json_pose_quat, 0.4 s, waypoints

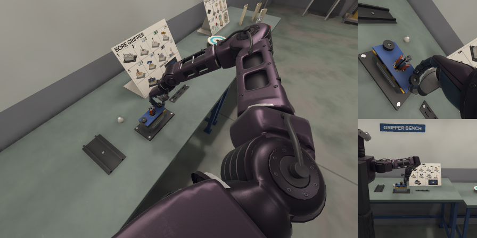R 516 -225 101, -9 -6 -99, 82 56 -11, 29, tips 12 18 104, 20 60 105, 6 60 105, -8 34 55, -18 32 49. Base. Camera 108 -45 616, 45 -33 -83, -60 -80 0
{"arm": {"position": [0.516, -0.225, 0.101], "rotation": [0.024, -0.469, -0.882, 0.048], "gripper": 0.029, "thumb": [0.012, 0.018, 0.104], "index": [0.020, 0.060, 0.105], "middle": [0.006, 0.060, 0.105], "ring": [-0.008, 0.034, 0.055], "little": [-0.018, 0.032, 0.049]}, "base": [0.000, 0.000, 0.000]}

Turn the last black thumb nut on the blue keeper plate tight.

{"arm": {"position": [0.516, -0.225, 0.100], "rotation": [0.011, -0.232, -0.971, 0.049], "gripper": 0.022, "thumb": [0.012, 0.023, 0.104], "index": [0.020, 0.055, 0.105], "middle": [0.006, 0.055, 0.105], "little": [-0.018, 0.032, 0.050]}}
